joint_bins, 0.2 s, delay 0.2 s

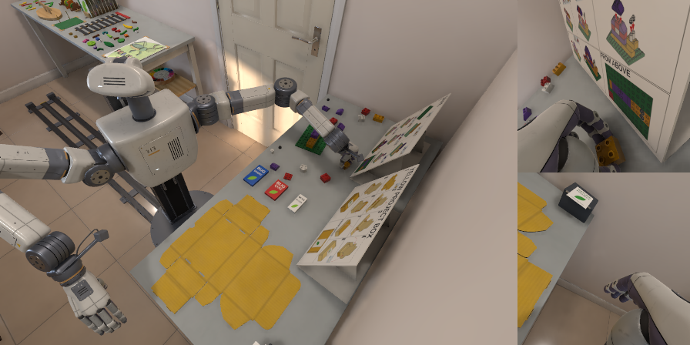R joints 0 136 -12 124 102 -25 38, 463 -377 131, 0 0 -100, 100 0 0, 96, tips 15 -12 123, 21 106 124, 4 106 125, -13 107 122, -28 104 102. L joints 90 71 -95 82 54 -92 101, 534 599 19, 0 0 -100, -3 -100 0, 30, tips 15 -22 125, 24 -66 126, 6 -68 126, -10 -40 66, -22 -39 60. Torso joints 499. Base. Camera 882 -186 930, -48 40 -78, 66 75 -2

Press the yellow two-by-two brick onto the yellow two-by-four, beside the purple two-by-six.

128 128 128 128 128 128 128 255 128 128 128 128 128 128 128 128 128 128 128 128 128 128 128 132 145 131 150 126 132 111 30 130 108 120 127 138 124 127 136 124 128 128 126 129 128 126 128 128 128 128
